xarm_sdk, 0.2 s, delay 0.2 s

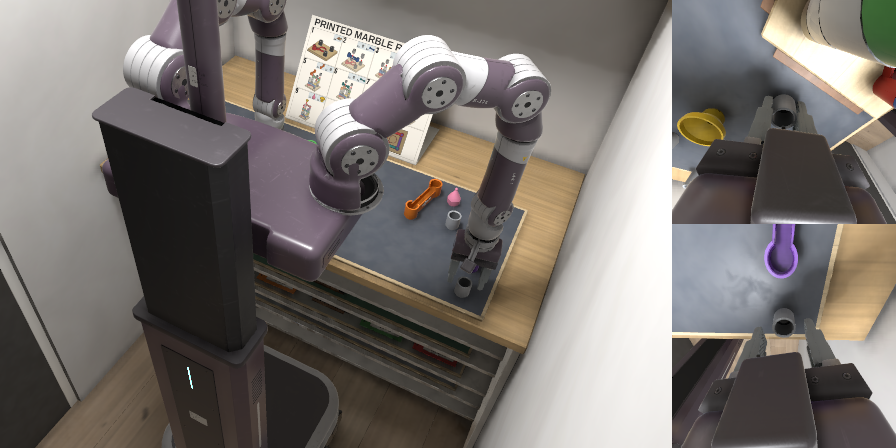R 253 -418 67, -1 1 -100, 20 -98 -1, 56. L 360 148 37, 0 0 -100, -93 -37 0, 32. Base. Camera -679 -491 1111, 64 27 -72, 45 -89 6
right.set_servo_cartesian([252.6, -418.2, 66.8, -179.4, 0.3, 11.4])
right.set_gripper_position(504)
left.set_servo_cartesian([360.5, 147.8, 36.7, -179.9, 0.2, -68.1])
left.set_gripper_position(291)
base.move(0.0, 0.0, 0.0)

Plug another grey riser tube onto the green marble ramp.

right.set_servo_cartesian([252.6, -418.1, 67.0, -179.3, 0.3, 11.4])
left.set_servo_cartesian([353.7, 139.6, 83.3, -179.7, 0.2, -68.5])
left.set_gripper_position(198)
base.move(0.2, 0.0, 0.0)
